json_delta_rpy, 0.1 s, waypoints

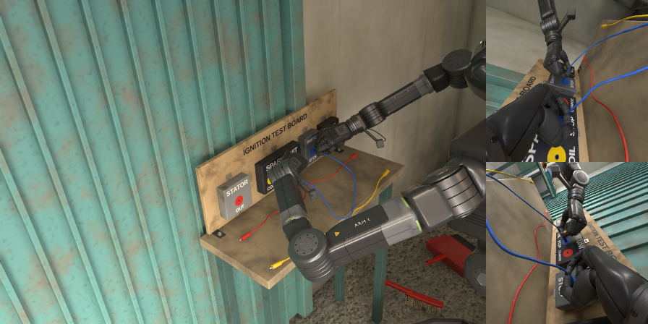R 606 32 80, 54 32 -78, 0 93 38, 0, tips 18 37 105, 19 52 107, 7 45 63, -10 43 56, -22 41 51. L 586 182 78, 59 -20 -78, -14 93 -35, 0, tips 17 -38 106, 20 -50 107, 7 -45 63, -10 -43 57, -22 -42 51. Base. Camera -370 1054 925, 70 -50 -52, -63 -77 -10

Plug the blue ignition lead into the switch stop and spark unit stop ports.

{"right": {"position": {"x": 13.9, "y": -4.1, "z": -1.9}, "rotation": {"roll": -0.3, "pitch": 0.2, "yaw": -0.6}, "thumb": {"thumb_x": 1.4, "thumb_y": 11.0, "thumb_z": -4.1}, "index": {"index_x": 2.1, "index_y": -9.7, "index_z": -5.1}, "middle": {"middle_x": 0.0, "middle_y": -0.9, "middle_z": -0.1}, "ring": {"ring_x": -0.7, "ring_y": -0.9, "ring_z": 1.0}, "little": {"little_x": 0.6, "little_y": -0.6, "little_z": 1.1}}, "left": {"position": {"x": 10.6, "y": 3.6, "z": 1.0}, "rotation": {"roll": -0.1, "pitch": 0.3, "yaw": 0.4}, "grip": 0.01, "thumb": {"thumb_x": 1.6, "thumb_y": -11.6, "thumb_z": -5.6}, "index": {"index_x": 1.5, "index_y": 9.7, "index_z": -5.5}, "middle": {"middle_x": 0.0, "middle_y": 0.0, "middle_z": -0.1}, "ring": {"ring_x": -0.2, "ring_y": 0.8, "ring_z": 0.6}, "little": {"little_x": 0.0, "little_y": 0.8, "little_z": 0.8}}, "base": {"forward": 0.4, "left": 0.2, "turn_left": 0.0}}
